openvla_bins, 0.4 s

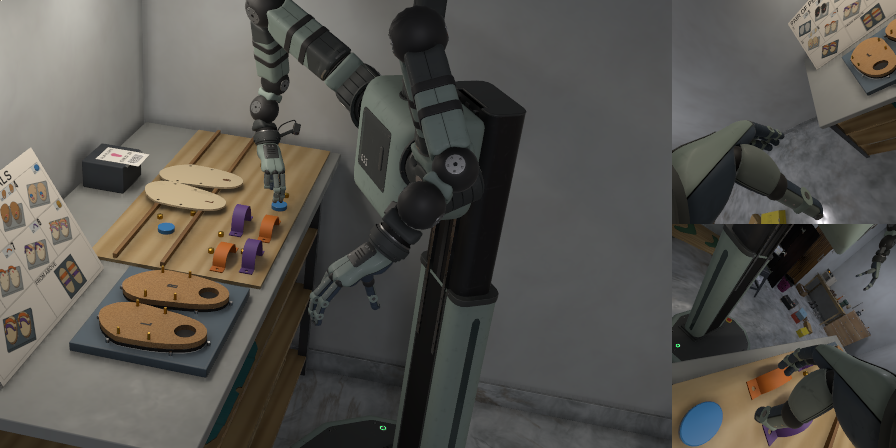R -148 -78 2137, -8 88 47, 27 47 -84, 55, tips 13 6 104, 20 73 105, 6 73 105, -9 34 56. L 14 128 1347, -9 87 49, 94 -9 33, 81, tips 13 10 103, 18 -89 104, 3 -90 105, -11 -90 102. Base. Camera 1051, 9 -87 -48

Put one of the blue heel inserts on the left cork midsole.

143 133 171 129 120 127 173 128 128 128 128 128 128 128 128 128 128 128 128 128 127 128 128 128 128 255 128 128 128 128 128 128 128 128 128 128 128 128 128 128 128
